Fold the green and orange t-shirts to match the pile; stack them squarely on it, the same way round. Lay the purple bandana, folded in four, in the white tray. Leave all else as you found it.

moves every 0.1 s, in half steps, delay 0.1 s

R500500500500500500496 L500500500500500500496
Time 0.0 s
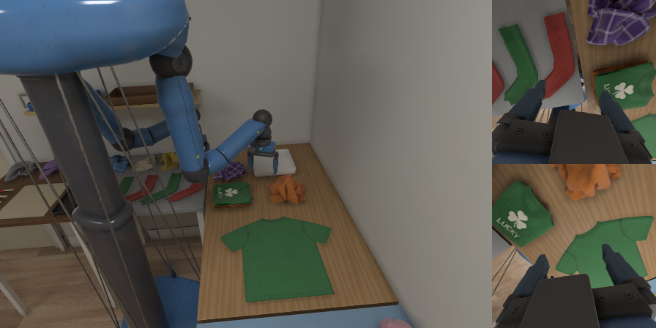C532 R512668499500600500595500469094e453633451 L434683553500600500595500469094e372627503

R488500504500490500500 L488498493500508500500
R469502511500476500493 L472494485500522500493
R456502517500466500500 L462492478500530500500
R453502518500464500496 L458490476500532500496
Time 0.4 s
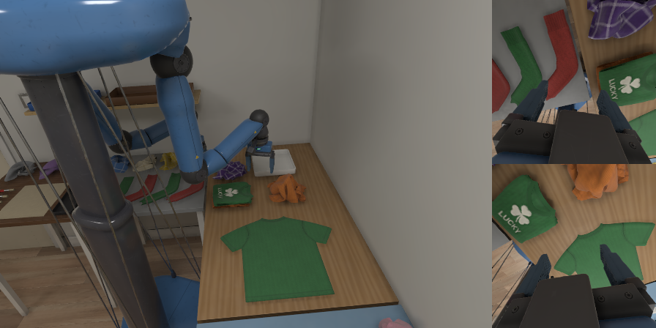C532 R507669501500600500599500484087e450633450 L430682550500600500590500456087e368629499

R453502518500464500500 L457492475500532500500
R455504519500464500496 L459494474500532500496
R455504519502464501500 L461494475500532500500
R456504517502466501496 L460492477499532502497
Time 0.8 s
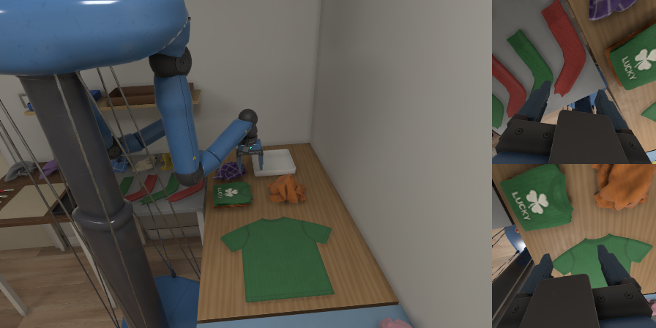C532 R498669505501600500600500509080e448633447 L421681545501600500578500437079e361631495

R456502517500466500500 L458492476499532502500
R455502519500464500497 L460492477500530500496
R455504519500464500500 L460492477500530500500
R456504517499466502496 L458492476500532500496
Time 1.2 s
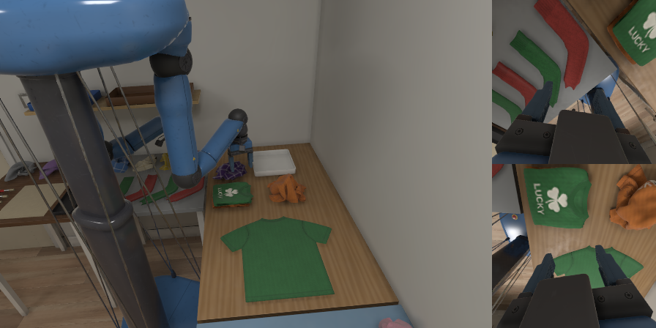C532 R488670509501600500593499536073e446633444 L413679540501600500560500420072e354633489

R456502517501466503500 L461492475500532500500
R455502519502464501496 L461492475499530502497
R455504519500464500500 L460494477499532502500
R455504519500464500497 L460494477500532500496
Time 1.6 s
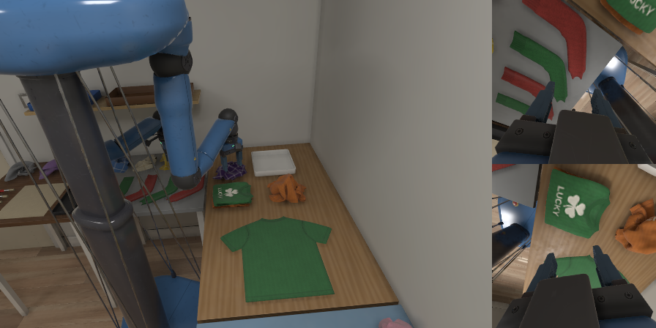C532 R477671513500600500578500562065e446633442 L402677534500600500536500407065e345633481

R455502519502464501500 L460492477500530500500
R456502517502466501496 L458492476500530500496
R456504517500466500500 L458492476500532500500
R455504519500464500496 L461492475500532500497
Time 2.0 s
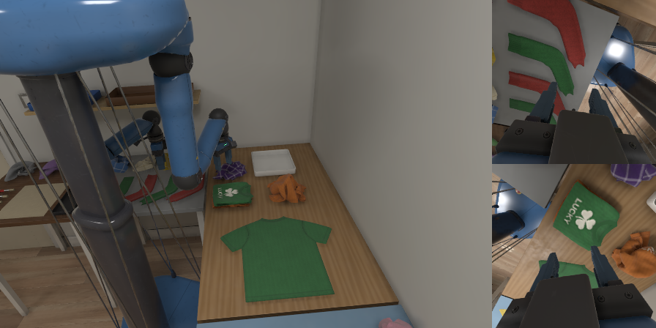C532 R468672517500600500561500579058e447633442 L394676529501600500516500401057e339633475

R455502519499464502500 L461492475500532500500
R455502519499464502497 L460492477500532500496
R456504517502464501500 L460492477499532502500
R456504517502466501500 L460494477499530502500
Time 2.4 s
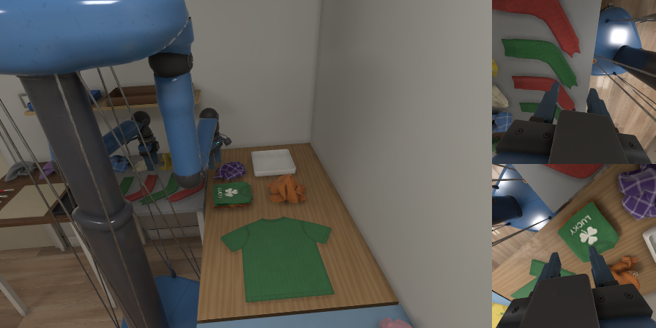C532 R458673521500600500537500593051e448633444 L386674524501600500491500400050e333631467

R468502513500476500500 L471496482500522500500
R487500506500490500500 L488496493
R497500501 L498498499
hold
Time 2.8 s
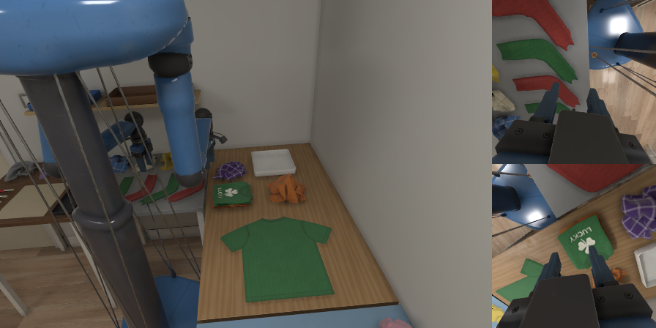C532 R452673523501600500523500597051e449633445 L381673521501600500478500403050e329629462

hold
B500500497
R500498500 B500499487
B500499475
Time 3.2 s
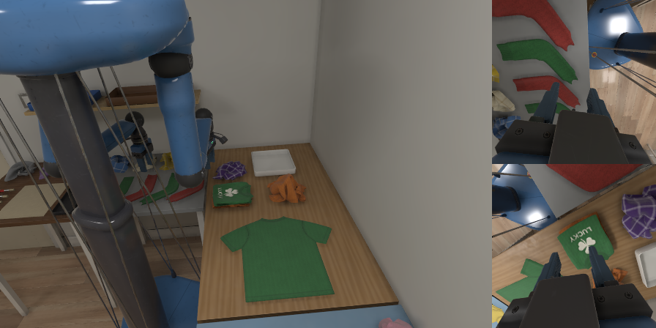C532 R453673522500600500525500597051e449633444 L382673521500600500476500403050e329629463

B500498463
B500498452
B500497443
B500497436
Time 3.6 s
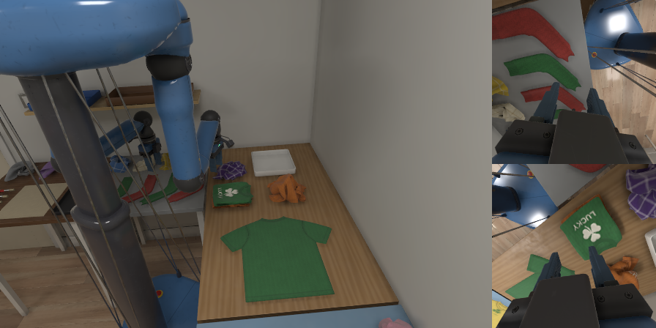C532 R463673514500600500536500593051e449633439 L392673522500600500465500406050e332629469

B500496430
B499496426
B499496425
B500497426
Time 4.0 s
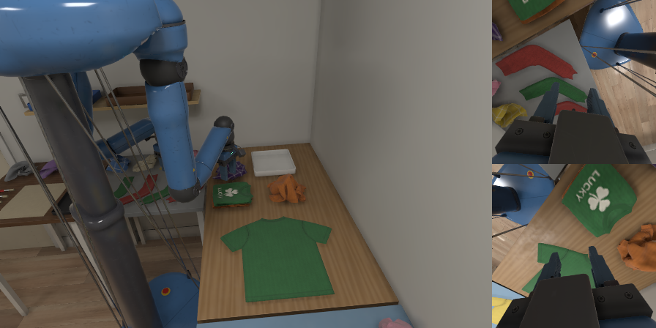C532 R479673493500600500558500582051e447633422 L412673518500600500443500418050e342629483

B500497429
B500497434
B500497442
B500497450
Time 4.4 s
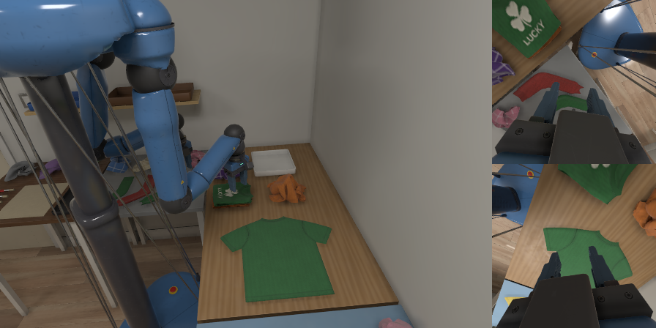C532 R487673476500600500572500570051e443633413 L426673513500600500429500430050e350629490

B500498460
B500498472
B500499484
hold
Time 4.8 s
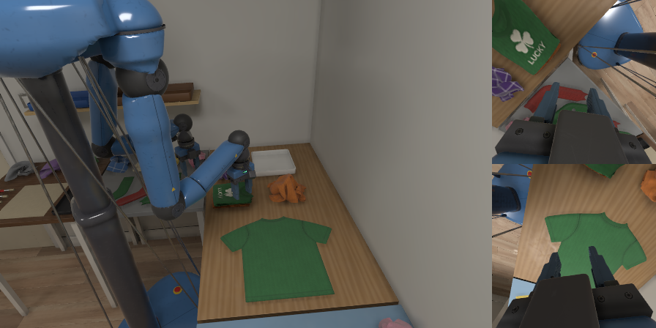C532 R491673465500600500579500561051e439633407 L434673508500600500422500438050e356629495

B500500499
B500500498
B500500496
B500500494
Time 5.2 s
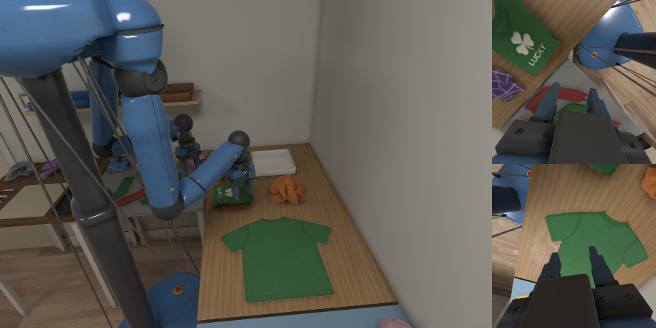C532 R491673464500600500580500560051e439633406 L435673508500600499421500439050e357629495

B500500493
B500499491
B500499490
B500499489
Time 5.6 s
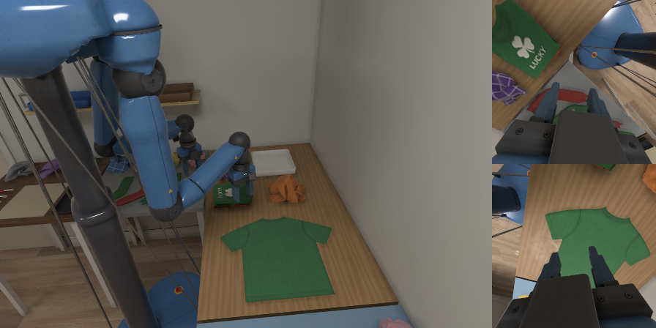C532 R492673461500600500581500559051e438633405 L436673507500600500420500441050e358629496

B500500488
B500500487
B500499486
B500499485
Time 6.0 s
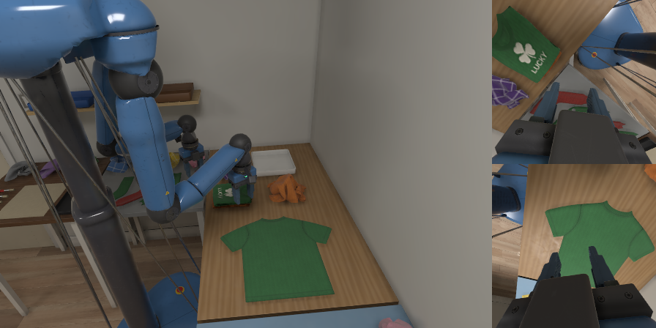C532 R492673457500600500584500555051e437633403 L439673505500600500417500444050e361629497

B500499485
B500499484
B500499483
B500500483
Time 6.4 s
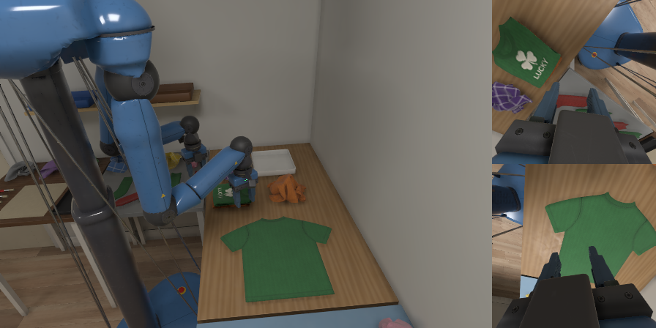C532 R493673452500600500586500551051e435633400 L443673502500600500414500448050e364629498

B500499483
B500499483
B500499483
B500499483
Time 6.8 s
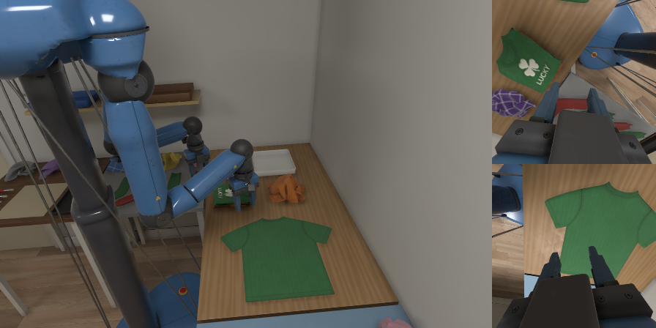C532 R494673447500600500588500547051e433633399 L445673500500600500412500452050e366629499

B500499483
B500499484
B500500485
B500500485
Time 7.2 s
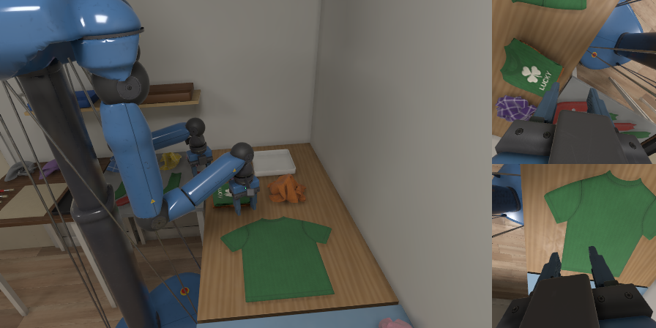C532 R494673441500600500591500542051e431633396 L448673496500600500410500457050e370629500

B500499485
B500499487
B500499488
B500499489
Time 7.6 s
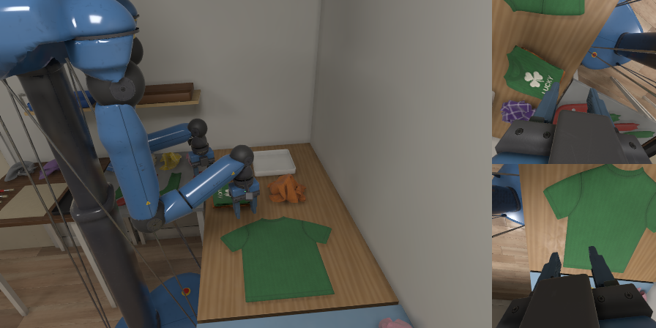C532 R494673437500600500593500538051e429633394 L451673494500600500408500461050e373629501

B500499490
B500500492
B500500493
B500500494
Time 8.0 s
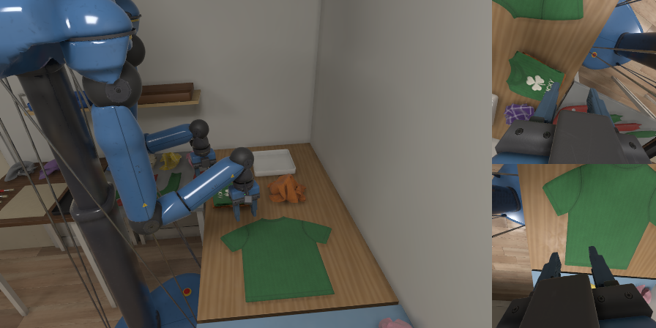C532 R494673434500600500594500535051e428633393 L452673492500600500407500464050e374629502

B500500495
R500500500
B500500499
hold
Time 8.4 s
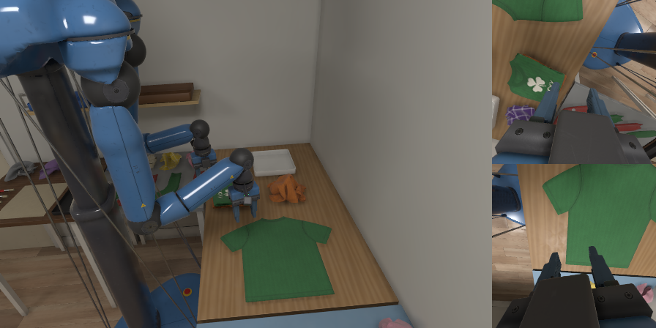C532 R494673433500600500594500534051e427633393 L453673491500600500406500465050e375629502

hold
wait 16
R500506500 L500506500
R500518500e500518500 L500518500e500518500
R500534500e500536500 L500534500e500536500
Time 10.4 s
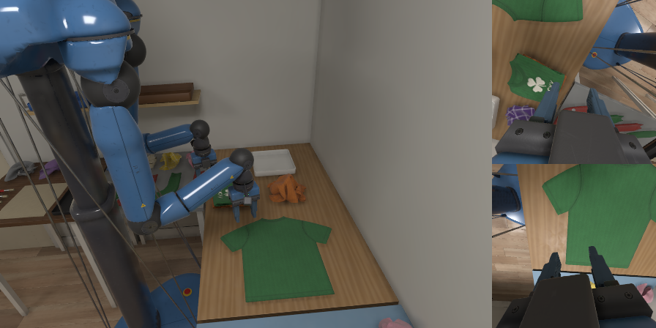C532 R494673433500600500594500534051e427633393 L453674491500600500406500465050e375629502

R500544500e500544500 L500546500e500542500
R500550500e498540499 L500550500e497540501
R500544500e498540499 L500544500e497540501
R500538500e500540500 L500538500e500540500
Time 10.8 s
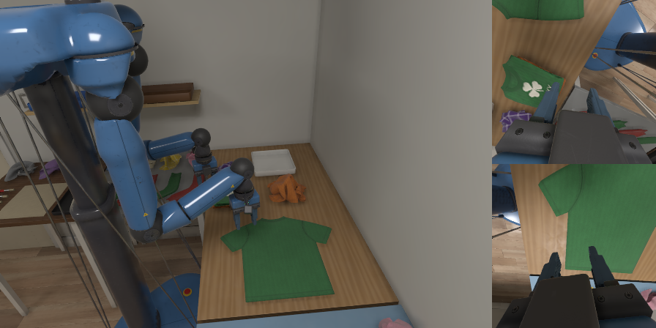C532 R494685433500600500594500534051e426644393 L453684491500600500406500465050e375640502

R500536500e500540500 L500536500e500540500
R500538500e500540500 L500538500e500540500
R500536500e500540500 L500536500e500540500
R500526500e502540501 L500526500e503540499
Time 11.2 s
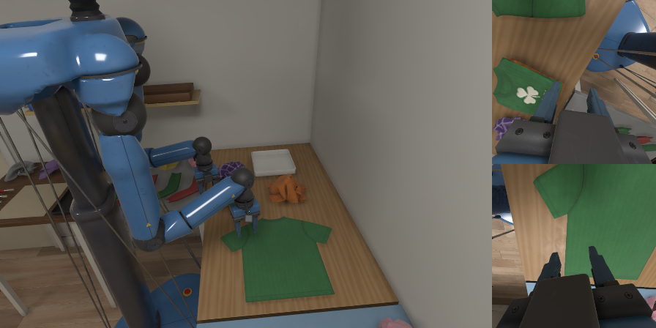C532 R494692433500600500594500534051e427650393 L453692491500600500406500465050e375646502

R500510500e502524501 L500512500e503524499
hold
hold
hold
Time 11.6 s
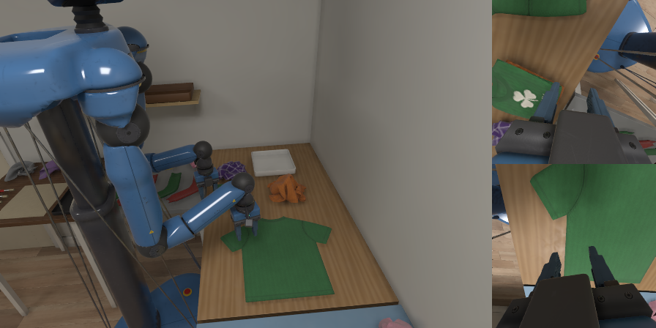C532 R494695433500600500594500534051e427656393 L453695491500600500406500465050e375652502

hold
R500508481500504500500 L509506482501496498500
R501516461501508498497 L520514465501492498497
R503518454501510498500 L524516458501492498500
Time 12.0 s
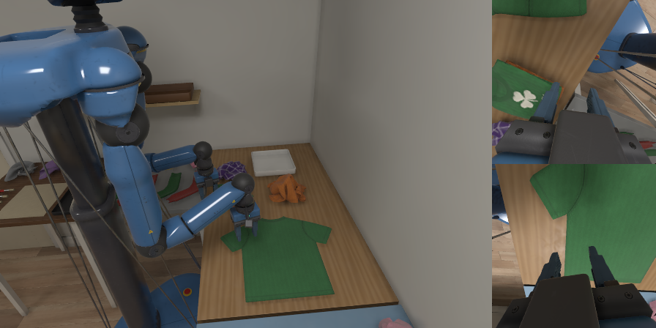C532 R494696431500600500594500533051e426656393 L454696490500600500407500464050e376652503

R501518453499508497500 L522516457501492498500
R501518453499508497500 L523516460499492497500
R502516456499510497500 L522518462499490497500
R502516456499510497500 L523516460501490498500
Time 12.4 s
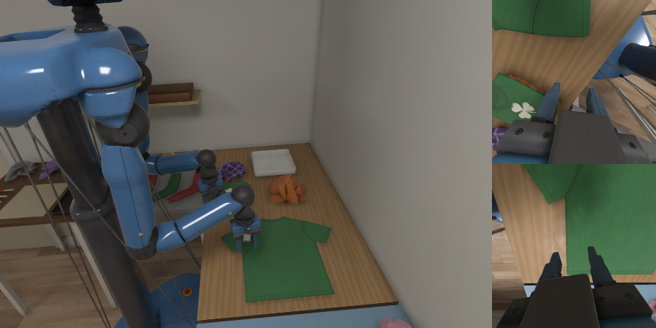C532 R494700420502600501597498526048e419655391 L460700480502600501410502457047e384654505

R502518456499508497500 L523516460501492498500
R502518456499508497500 L523516460499492497500
R500516455499508497497 L521516459499492497497
R500516455499508497500 L521516459501492498500
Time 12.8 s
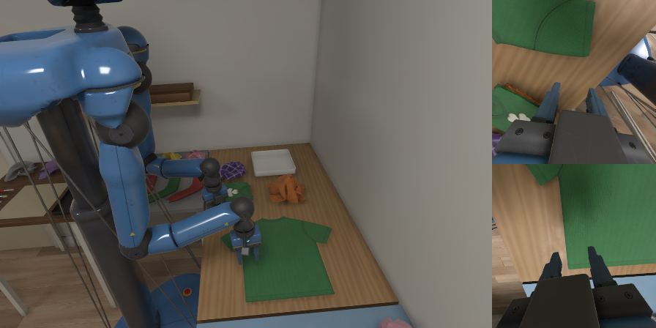C532 R495704410504600500598496519048e415654391 L465704471503600502413504451044e392655503

R503516454501510498496 L523516460501490498500
R503518454501510498500 L523516460501490498500
R502518456499508497500 L523516460501492498500
R502516456499508497500 L523516460499492497500
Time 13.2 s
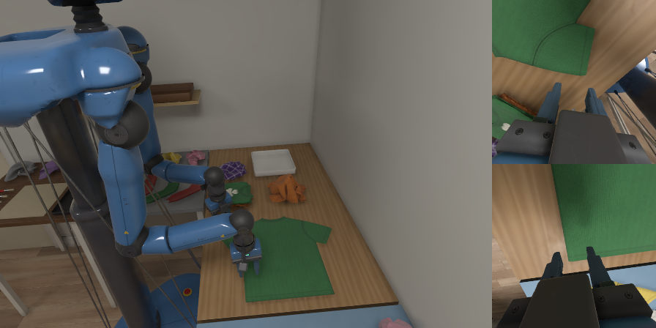C532 R495708400505600501599494512044e412654394 L470708462504600503417506445044e400656500

R501514458499508497500 L521514463499492497497
R500510474 L512508477
R500502493498502499500
L500500500500500500497
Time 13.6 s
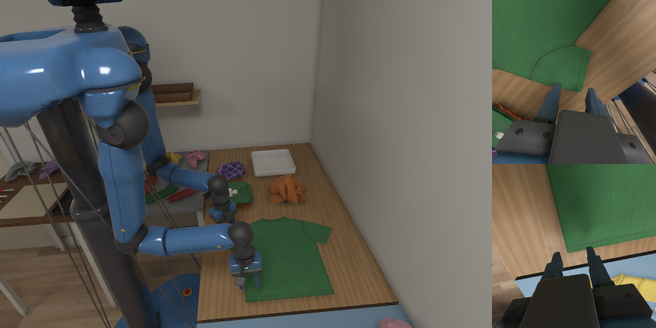C532 R495711393507600501599493508044e411654395 L473710455506600504419507441044e403656497

hold
R500500500
hold
hold
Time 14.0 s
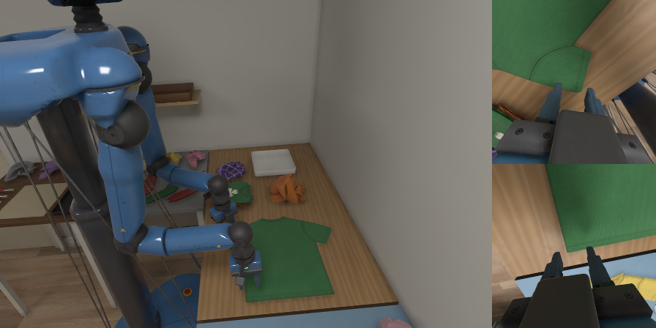C532 R495711393507600500599493508044e411654395 L473710455506600504419507441041e404656497

hold
R501516498 L500516500
R500532496 L500532500
R500536496 L500536500
